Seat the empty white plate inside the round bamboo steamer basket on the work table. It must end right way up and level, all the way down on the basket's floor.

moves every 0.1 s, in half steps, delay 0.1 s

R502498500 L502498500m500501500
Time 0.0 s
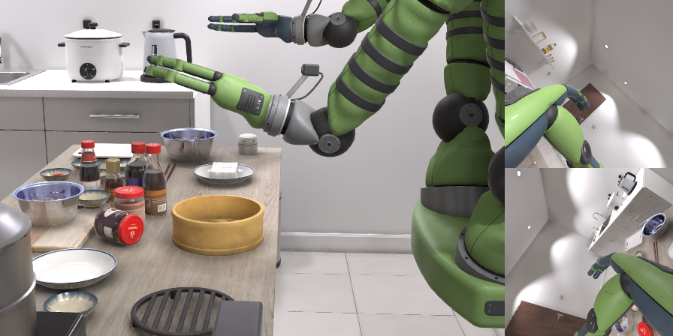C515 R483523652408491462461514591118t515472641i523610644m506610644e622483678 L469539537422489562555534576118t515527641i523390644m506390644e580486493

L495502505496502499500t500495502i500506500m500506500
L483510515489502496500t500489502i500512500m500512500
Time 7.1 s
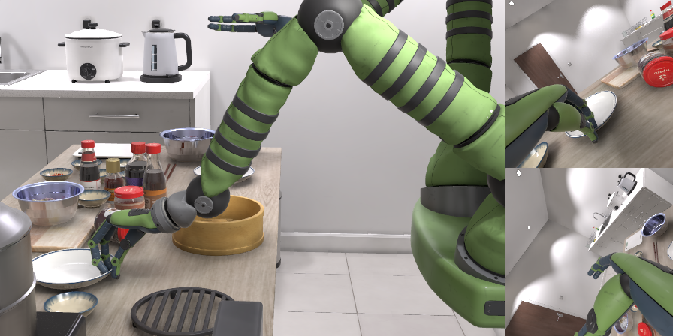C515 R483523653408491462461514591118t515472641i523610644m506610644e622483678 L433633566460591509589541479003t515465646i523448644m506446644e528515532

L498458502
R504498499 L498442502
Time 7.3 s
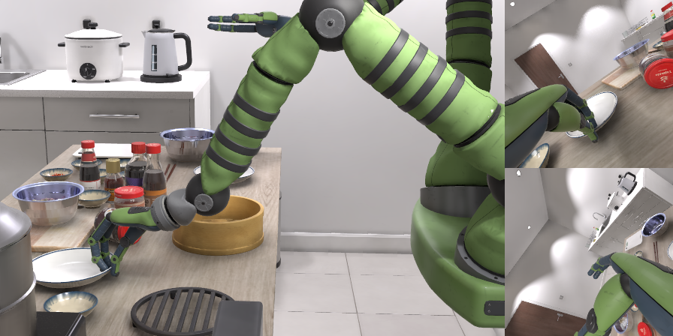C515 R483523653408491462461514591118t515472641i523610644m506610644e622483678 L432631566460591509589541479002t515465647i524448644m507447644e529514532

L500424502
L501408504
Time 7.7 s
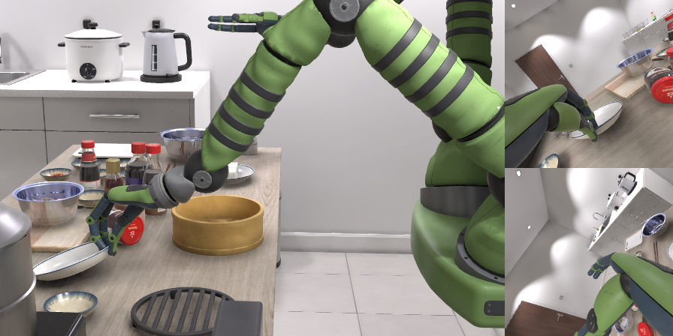C515 R483523653408491462461514591118t515472641i523610644m506610644e623483678 L432618567461591509589541479000t514463646i524449643m507447644e536507531

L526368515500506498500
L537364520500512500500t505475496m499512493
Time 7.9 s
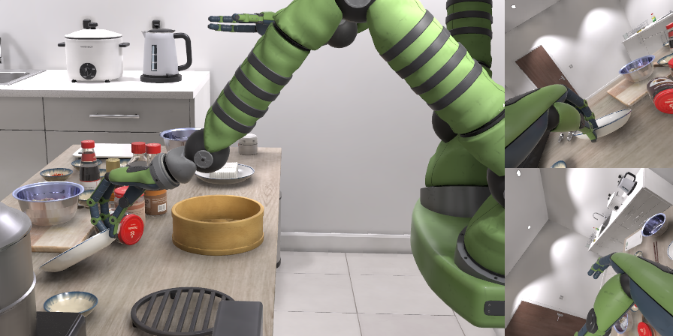C515 R483523653408491462461514591118t515472641i523610644m506610644e623483678 L434608568461592510589540478000t513463646i524451643m507446645e541501530

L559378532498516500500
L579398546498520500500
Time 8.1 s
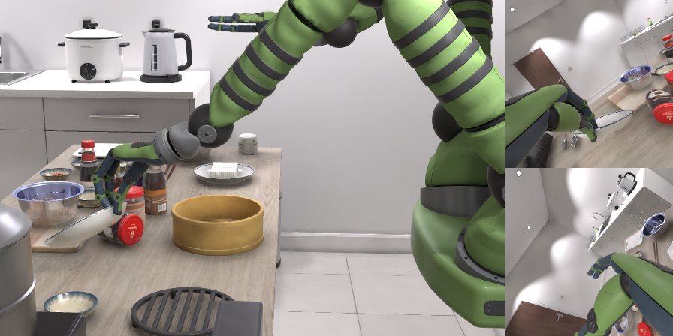C515 R483523653408491462461514591118t515472641i523610644m506610644e622483678 L437598570462592511588540475000t514464646i524451643m507447645e548495528

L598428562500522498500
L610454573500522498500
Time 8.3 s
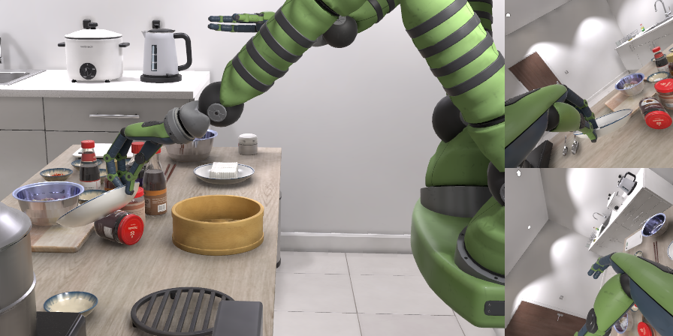C515 R483523653408491462461514591118t515472641i523610644m506610644e622483678 L444591574463592512587539470000t514464646i524451643m507447645e555491527

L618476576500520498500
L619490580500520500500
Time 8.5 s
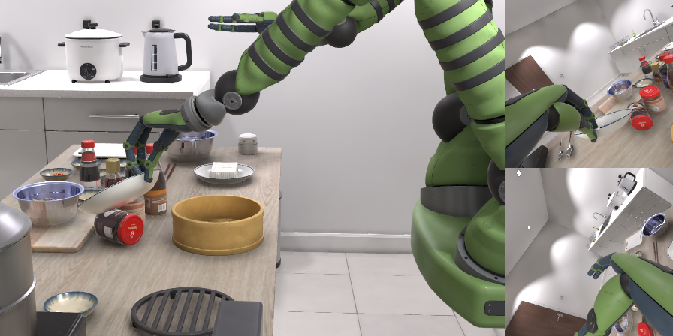C515 R483523653408491462461514591118t515472641i523610644m506610644e622483678 L453589581464592515585539464000t514464646i524451643m507447645e560488526

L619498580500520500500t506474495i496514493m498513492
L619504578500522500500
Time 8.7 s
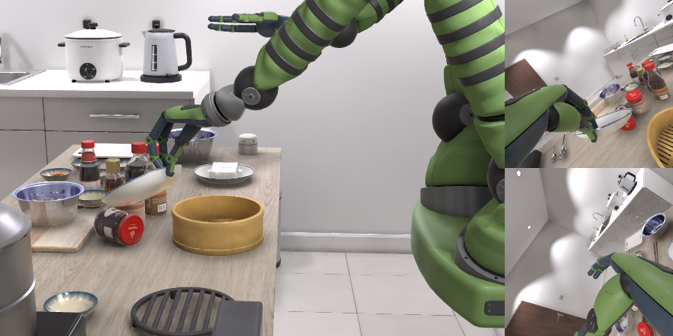C515 R483523653408491462461514591118t515472641i523610644m506610644e622483678 L463588587465592516583539460000t514464646i523451643m507447645e564486527

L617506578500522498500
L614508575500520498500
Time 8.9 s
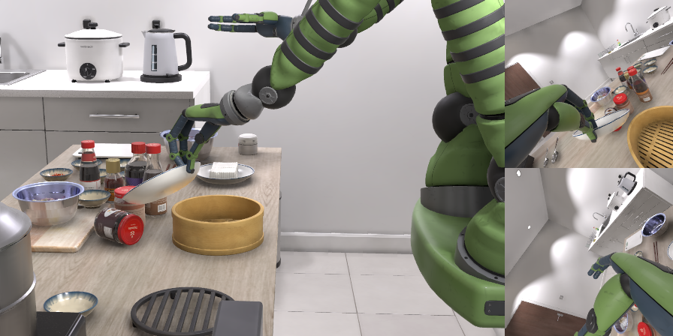C515 R483523653408491462461514591118t515472641i523610644m506610644e622483678 L472589594466592518581538455000t514464646i523450643m506447644e567485528

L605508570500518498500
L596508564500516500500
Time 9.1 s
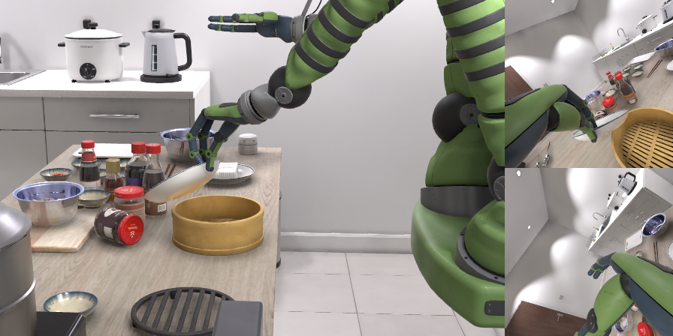C515 R483523653408491462461514591118t515472641i523610644m506610644e622483678 L481590600468593520578538451000t514464646i523450643m506447644e570484529

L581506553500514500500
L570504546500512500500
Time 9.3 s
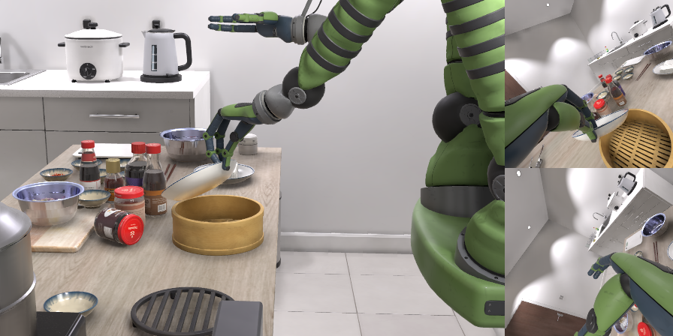C515 R483523653408491462461514591118t515472641i523610644m506610644e622483678 L487591605469593521576537447000t514464646i523450643m506447644e572483530

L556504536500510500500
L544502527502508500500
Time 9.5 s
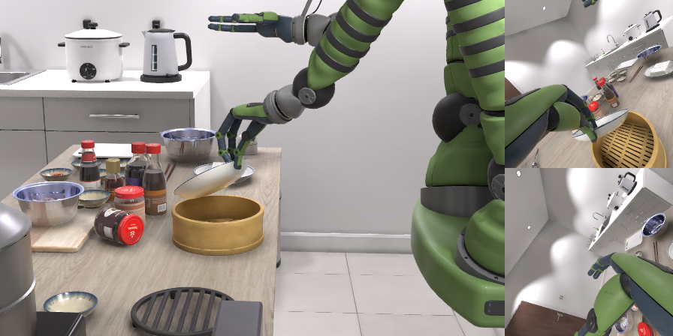C515 R483523653408491462461514591118t515472641i523610644m506610644e622483678 L492591608470593522575537445000t514464646i523450643m506447644e573482531

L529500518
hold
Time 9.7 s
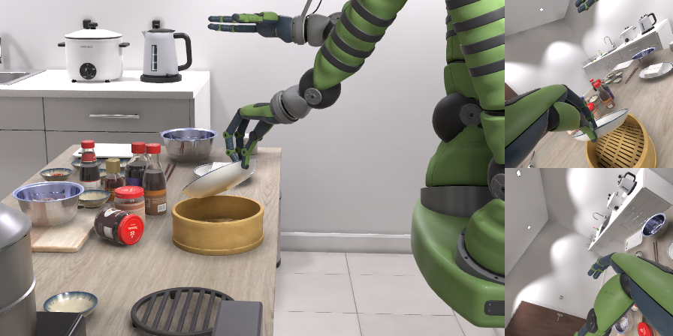C515 R483523653408491462461514591118t515472641i523610644m506610644e622483678 L495592610470593522574537444000t514464646i523450643m506447644e574482532

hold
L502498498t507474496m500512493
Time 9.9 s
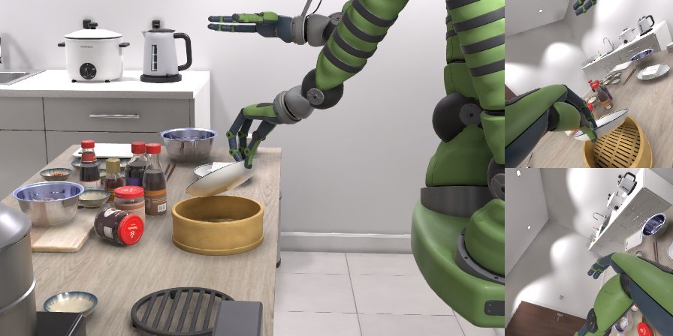C515 R483523653408491462461514591118t515472641i523610644m506610644e622483678 L496592611470593523574537444000t514464646i523450643m506447644e574482532

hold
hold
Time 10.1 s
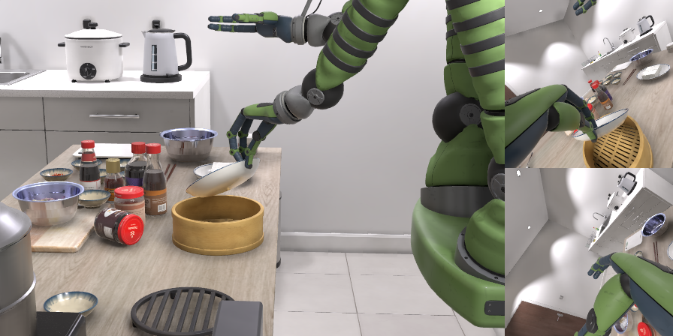C515 R483523653408491462461514591118t515472641i523610644m506610644e622483678 L496592611470593523574537444000t515464646i523450643m506447644e574482532

L502508492
L500520488
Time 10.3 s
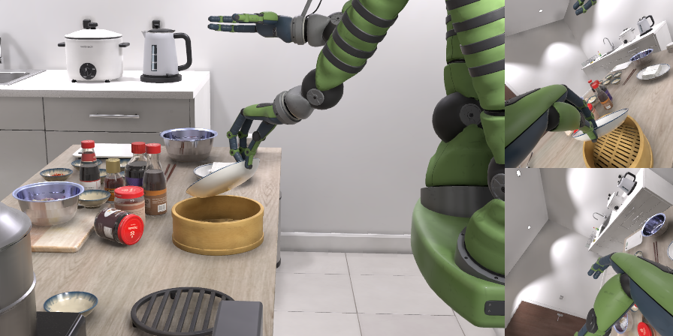C515 R483523653408491462461514591118t515472641i523610644m506610644e622483678 L496592611470593523574537444000t515464646i523450643m506447644e573482532

L500534482
L500544482e473512515
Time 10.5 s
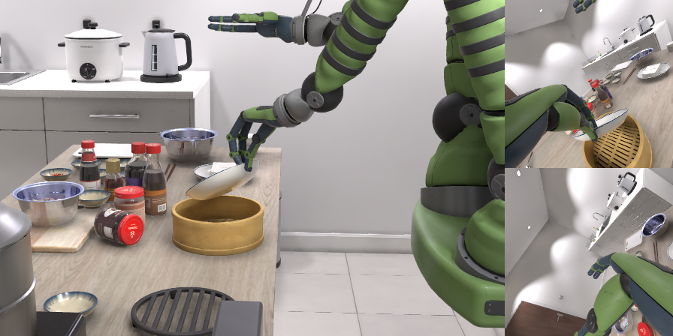C515 R483523653408491462461514591118t515472641i523610644m506610644e622483678 L495595610470593523574537444000t515464646i523450643m506448644e572483532

L500550488e467516522
L499552494
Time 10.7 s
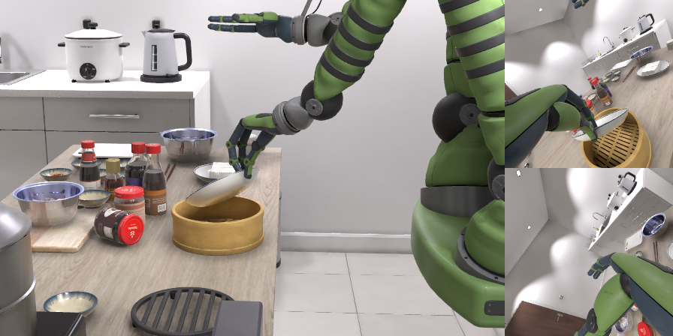C515 R483523653408491462461514591118t515472641i523610644m506610644e622483678 L495599608470593523574537444000t515464646i523450643m506448644e569484533

L498552502500500500500
L495548503
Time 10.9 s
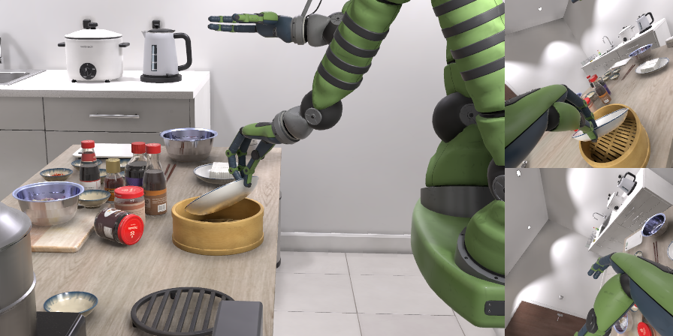C515 R483523653408491462461514591118t515472641i523610644m506610644e622483678 L495603608470593523574537444000t515464646i523450643m506448644e566486536

L495544505
L495540505500500500500
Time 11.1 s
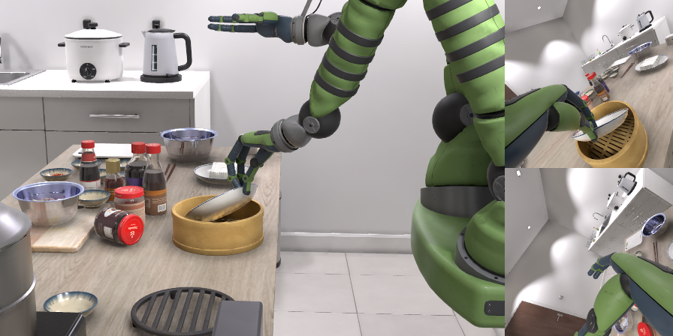C515 R483523653408491462461514591118t515472641i523610644m506610644e622483678 L494607609471593522574537444000t515464646i523450643m506448644e563487538

L497536506498500498500
L501534506
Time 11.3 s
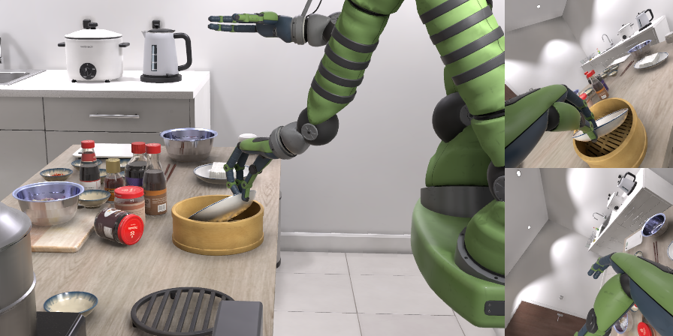C515 R483523653408491462461514591118t515472641i523610644m506610644e622483678 L494610609471593522574536443000t515464646i523450643m506448644e561489540

L503530507
L503528505
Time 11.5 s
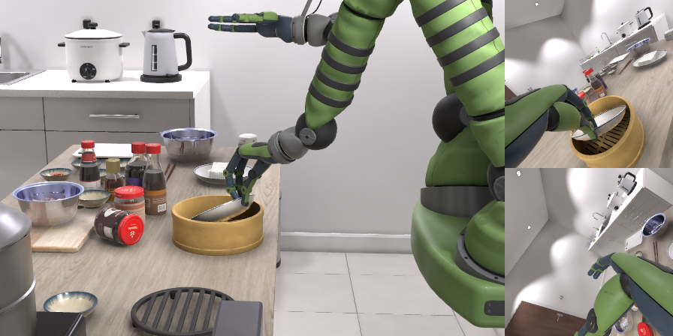C515 R483523653408491462461514591118t515472641i523610644m506610644e622483678 L494613610472594522574535443000t515464646i523450643m506448644e559490542

L504524503500500500500
L504522503
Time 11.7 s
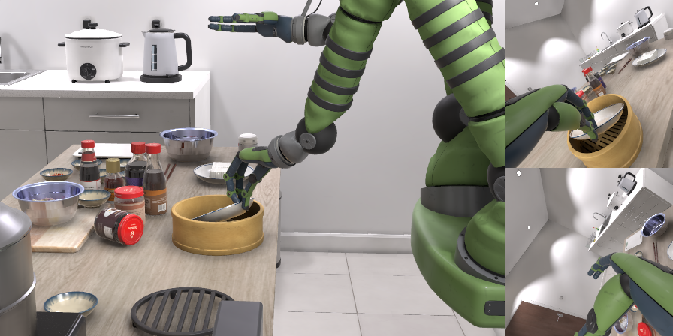C515 R483523653408491462461514591118t515472641i523610644m506610644e622483678 L494615610472593522574536443000t516464646i523449643m506448643e558491544

L504520503498500498500
L504516503
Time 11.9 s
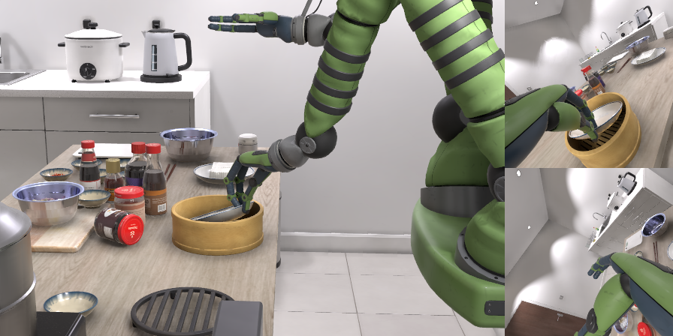C515 R483523653408491462461514591118t515472641i523610644m506610644e622483678 L494617611472594522574535443000t516464646i523449643m506448643e557492545

hold
hold
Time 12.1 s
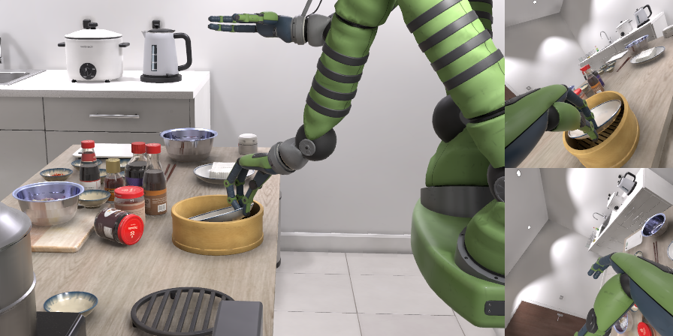C515 R483523653408491462461514591118t515472641i523610644m506610644e622483678 L494618611473594521575535443000t516464646i523449644m506448643e556493545

hold
L502500498
Lt503474496i497515493
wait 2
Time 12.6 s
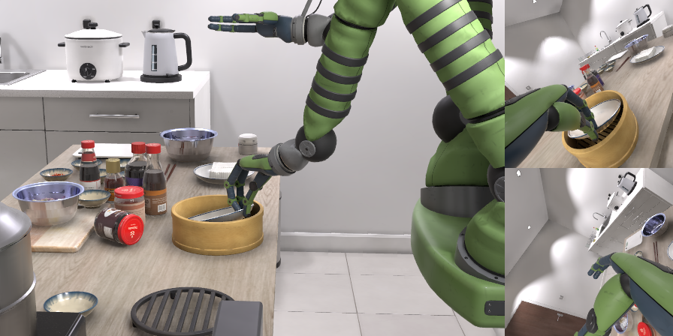C515 R483523653408491462461514591118t515472641i523610644m506610644e622483678 L494618611473594521575535443000t516464646i523449644m506448643e556493546

Lt503480497i498511495m499508496
Lt501493500i499504499m500503499
L500498500t500501500i500499500m500499500
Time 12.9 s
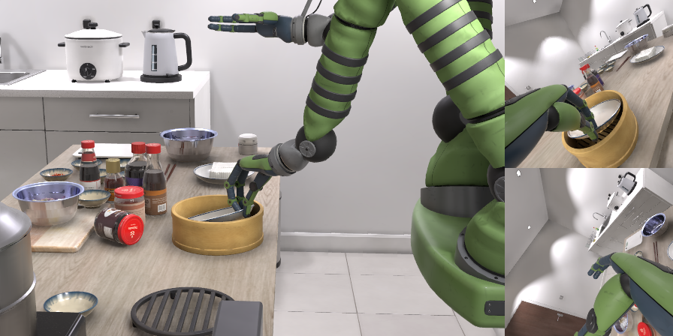C515 R483523653408491462461514591118t515472641i523610644m506610644e622483678 L494619611473594521575535443001t516464646i523449644m506448643e556493546

Lt500501500i500499500m500499500
Lt500501500i500498500m500498500
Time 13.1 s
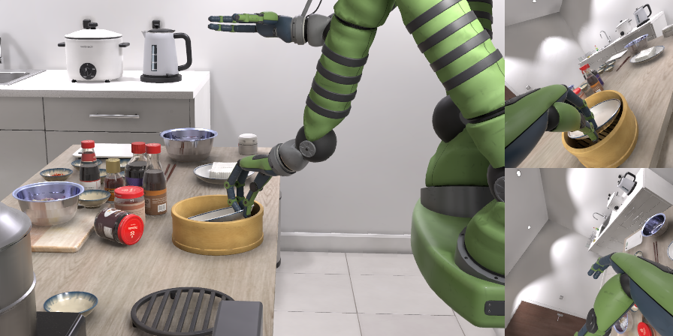C515 R483523653408491462461514591118t515472641i523610644m506610644e622483678 L494619611473594521575534443004t515466646i523448644m506447644e556493546

Lt501501500i500498499m500498499
Lt501503501i500496500m500496500
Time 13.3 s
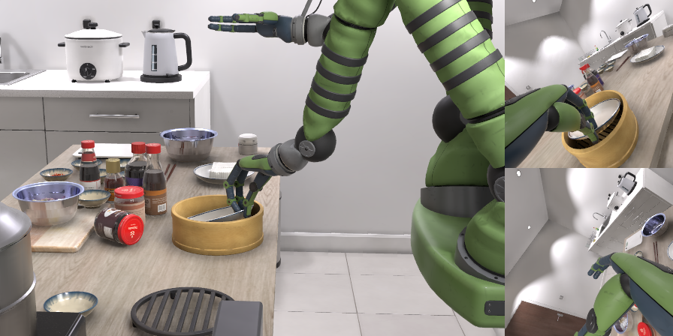C515 R483523653408491462461514591118t515472641i523610644m506610644e622483678 L494619611473594521575534443006t515468646i523447644m506446644e556493546

Li500498500m500499500
Li500500501
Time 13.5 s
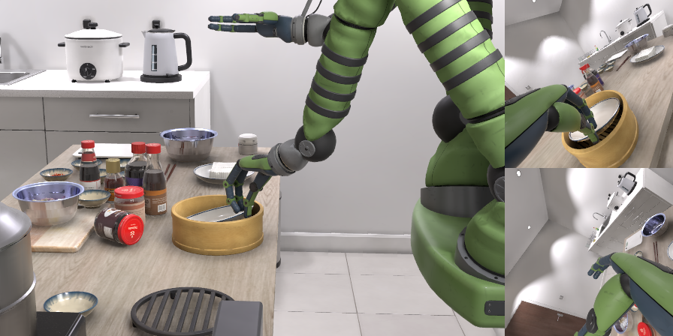C515 R483523653408491462461514591118t515472641i523610644m506610644e622483678 L494619611473594521575534443010t516469647i523444644m506444643e556493546

Lt500501500i500501500
L500498500
L500496500
L500494500t500501499
L500490500
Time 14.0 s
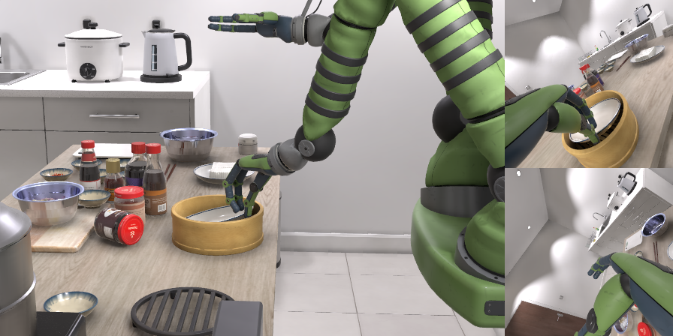C515 R483523653408491462461514591118t515472641i523610644m506610644e622483678 L494618611473594521575534443010t516470647i523445644m506445643e556493546

L500486500t499505500i500498500m500498500
L502482500t499506500
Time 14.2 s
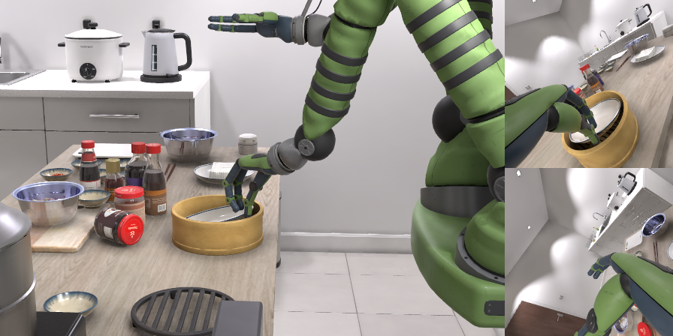C515 R483523653408491462461514591118t515472641i523610644m506610644e622483678 L494618611473594521575534443011t516471646i523445644m506445643e556492545

L502476498t499506500
L505472497t499508499i500496500m500497500
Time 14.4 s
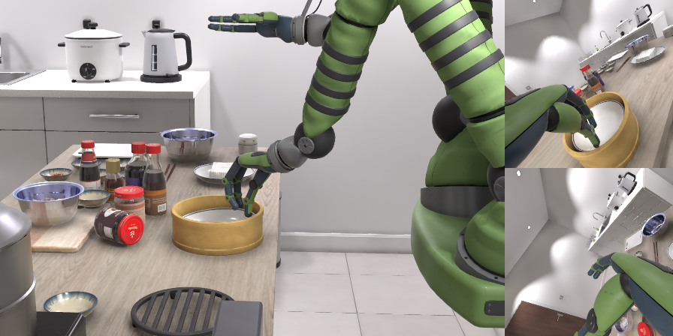C515 R483523653408491462461514591118t515472641i523610644m506610644e622483678 L494616612473594521575534443016t515474647i523444644m506443643e557492545

L505464497i500497500
L503456496t500505500i500494500m500494500
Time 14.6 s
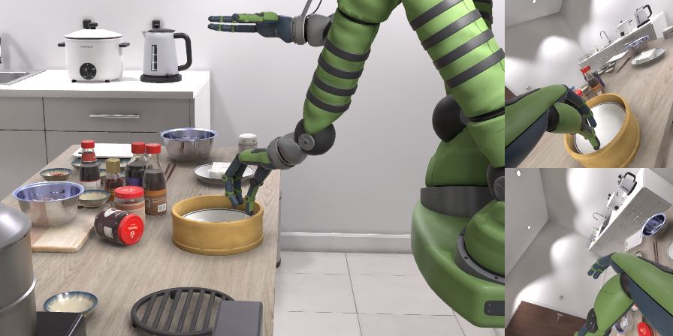C515 R483523653408491462461514591118t515472641i523610644m506610644e622483678 L494614611473594521575534443021t515478647i523442644m506442643e559490543

L503446496
L503432496502500502500
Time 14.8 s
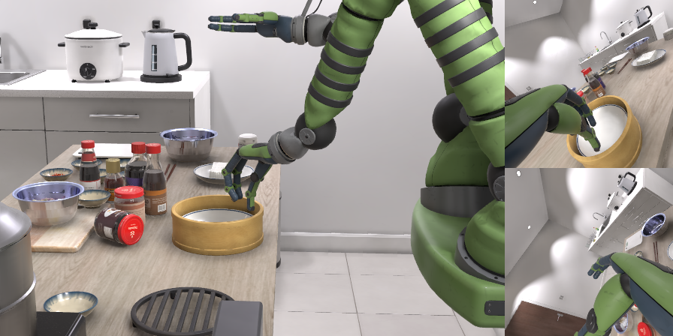C515 R483523653408491462461514591118t515472641i523610644m506610644e622483678 L494611611473594521575534443027t515480647i523438644m506438643e562489541

L507418495t500501500
L512408492501500504500
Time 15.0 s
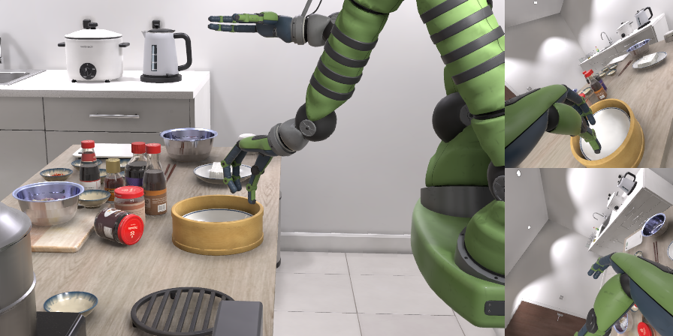C515 R483523653408491462461514591118t515472641i523610644m506610644e622483678 L494606611472594521574535443030t515482647i523437644m506436643e566486538

L514404489501500504500
L517414487504500503500
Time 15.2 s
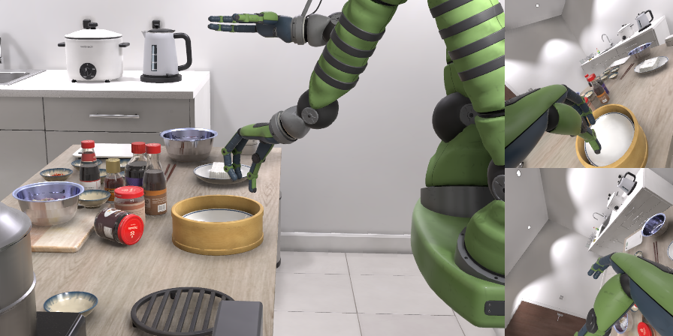C515 R483523653408491462461514591118t515472641i523610644m506610644e622483678 L495598611471593522574536443030t515482647i523437644m506436643e571483534

L514428489
L510454492
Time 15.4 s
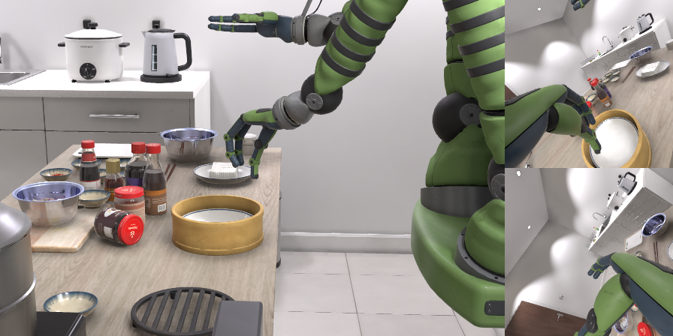C515 R483523653408491462461514591118t515472641i523610644m506610644e622483678 L496591610471593522574537444030t515482647i523437644m506436643e576482530

hold
hold
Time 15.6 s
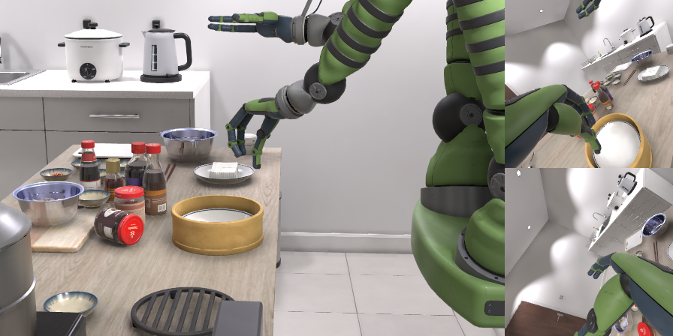C515 R483523653408491462461514591118t515472641i523610644m506610644e622483678 L497588609471593523574537444030t515482647i523437644m506436643e578481529

hold
hold
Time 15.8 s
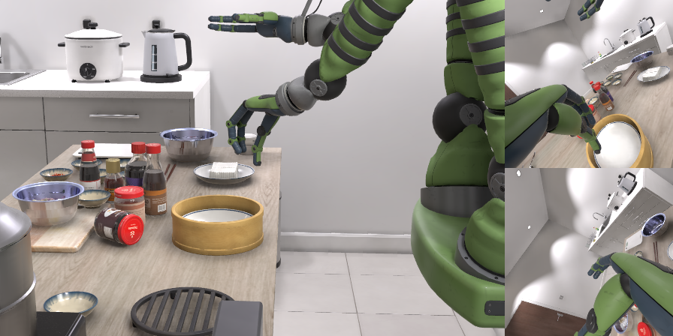C515 R483523653408491462461514591118t515472641i523610644m506610644e622483678 L497587609471593523574537444030t515482647i523437644m506436643e578481528

hold
hold
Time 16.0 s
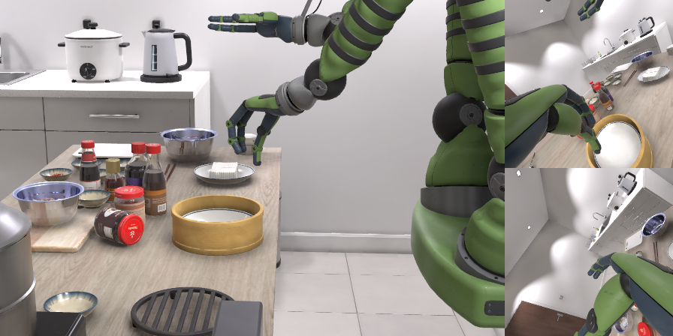C515 R483523653408491462461514591118t515472641i523610644m506610644e622483678 L497587609471593523574537444030t515482647i523437644m506436643e578481528

hold
hold
